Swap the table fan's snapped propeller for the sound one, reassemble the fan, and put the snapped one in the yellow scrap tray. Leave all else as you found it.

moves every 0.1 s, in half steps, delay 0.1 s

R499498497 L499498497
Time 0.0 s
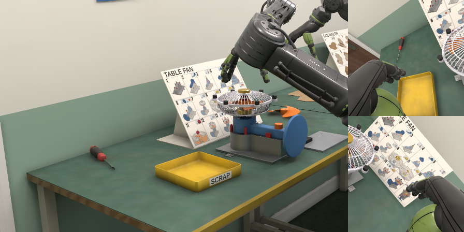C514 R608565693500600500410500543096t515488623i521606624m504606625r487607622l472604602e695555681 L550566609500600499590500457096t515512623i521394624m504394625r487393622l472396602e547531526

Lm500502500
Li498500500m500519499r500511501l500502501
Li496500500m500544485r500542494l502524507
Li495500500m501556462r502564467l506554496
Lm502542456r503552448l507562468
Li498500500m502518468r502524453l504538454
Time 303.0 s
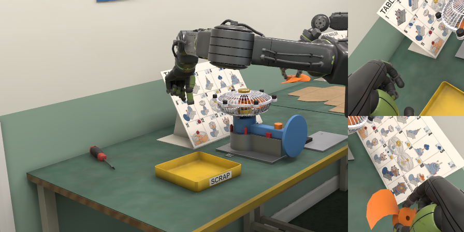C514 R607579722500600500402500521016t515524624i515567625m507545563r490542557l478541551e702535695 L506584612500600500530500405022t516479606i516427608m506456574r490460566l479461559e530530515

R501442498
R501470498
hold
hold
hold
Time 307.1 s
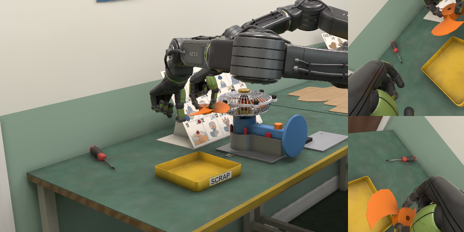C514 R516590613501600500408501539016t515524624i515567625m507545562r490542556l478542551e602526646 L497584565500600500546500411022t516479606i516427608m506456574r490460566l479461559e539530474

R476602448501512503500e452576448
R480598455499510502500e462602458
R489576472499508502500e478594475
R497552486e492568486
R502524497e495538492
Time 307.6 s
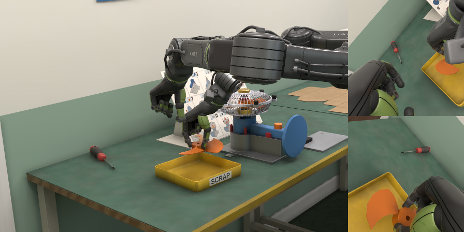C514 R511614602500600500411500546016t515524624i515567625m507545562r490542556l478542551e594547636 L497584565500600500546500411022t516479606i516427608m506456574r490460566l479461559e539530474

Rt500516496i503484495r500501500
R503498502
hold
hold
hold
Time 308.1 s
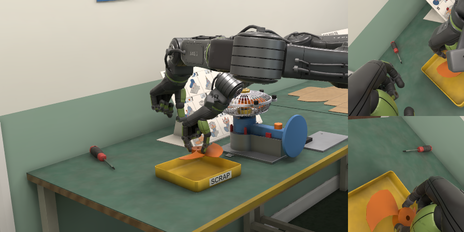C514 R511615603500600500411500546016t514524624i516566625m507545562r490543556l478542551e594549637 L497584565500600500546500411022t516479606i516427608m506456574r490460566l479461559e539530474

hold
R505498503
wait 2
R503498499
hold
R501506494
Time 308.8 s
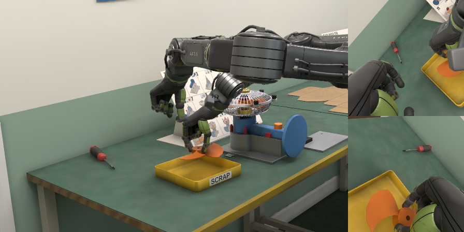C514 R511615603500600500411500546016t514524624i516566625m507545562r490543556l478542551e594549637 L497584565500600500546500411022t516479606i516427608m506456574r490460566l479461559e539530474

R500518488t503516496e493530484
R498532487e498548485
R498540492e499552483
R500540496e502552485
R504538498e505546489
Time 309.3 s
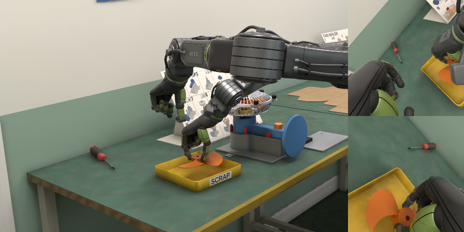C514 R510623600500600500411500546016t515524624i516566625m507545562r490543556l478542551e594560634 L497584565500600500546500411022t516479606i516427608m506456574r490460566l479461559e539530474

R504532500e503544488
R502518501e503530490
R502508501e501518491
hold
hold
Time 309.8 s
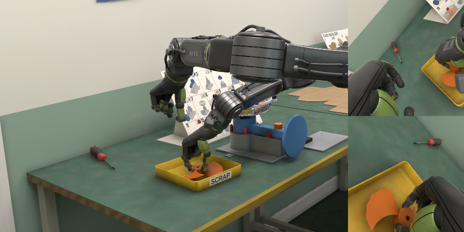C514 R510629600500600500411500546016t515524624i516566625m507545562r490543556l478542551e595567632 L497584565500600500546500411022t516479606i516427608m506456574r490460566l479461559e539530474

Rt501512497i501488497
R504498500t500504499i500496499e501508498
Rt500499500i500501500e502514497
R504494500t500497500i500503500
R502474501t500495500i500505500
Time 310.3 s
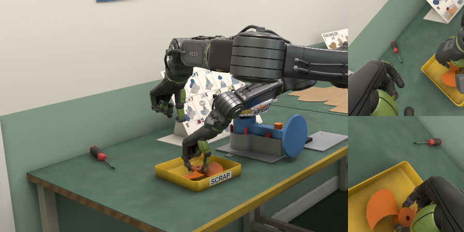C514 R510629600500600500411500546019t515522624i515569625m507545562r490543556l478542551e596568632 L497584565500600500546500411022t516479606i516427608m506456574r490460566l479461559e539530474

R503452502t500483500i500518500m500499505r500498503l500499504
R515432502t500477500i500525500m500499506r500497504l500499503
R528416500t500482500i500520500m500500507r500499505l501498506
R540402503m500500506r500499503l500500503
R545398504m500500505l500500503
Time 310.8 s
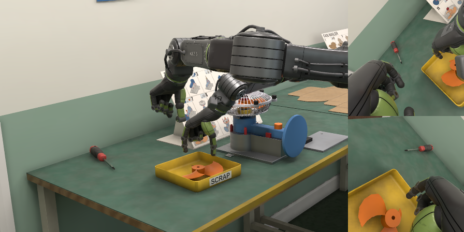C514 R515610601499600500411499546054t515500624i515594626m507544570r490541561l478540556e597560640 L497584565500600500546500411022t516479606i516427608m506456574r490460566l479461559e539530474

R537416504m499499504r500500502l500500502
R527444502r500500502
R513470501r500500502
Rr500500502l501500501
Rr500500502
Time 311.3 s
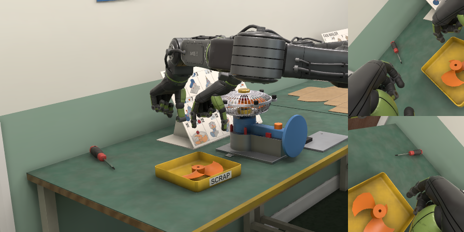C514 R520597601500600500411500546054t515499624i515594626m506543574r490540564l478540558e598555644 L497584565500600500546500411022t516479606i516427608m506456574r490460566l479461559e539530474

Rr500500502
R504498500l500499501
hold
hold
hold
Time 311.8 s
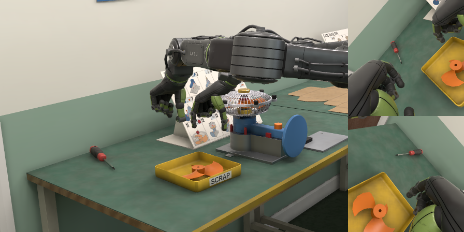C514 R521597601500600500411500546054t515499624i515594626m506543574r490540566l479539560e598555644 L497584565500600500546500411022t516479606i516427608m506456574r490460566l479461559e539530474

hold
hold
hold
hold
hold
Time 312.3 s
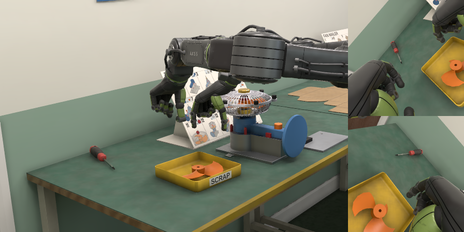C514 R521597601500600500411500546054t515499624i515594626m506543574r490540566l478539560e598555644 L497584565500600500546500411022t516479606i516427608m506456574r490460566l479461559e539530474

done
